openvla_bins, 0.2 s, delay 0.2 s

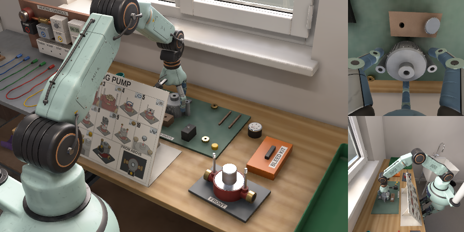R 3 -57 1558, 6 80 60, -47 -50 73, 106, tips 0 -61 146, 53 31 147, -53 30 146. Base. Camera 936, -7 -80 -59

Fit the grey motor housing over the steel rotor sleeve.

128 128 128 128 128 128 167 128 128 128 128 128 128 128 128 128 128 128 128
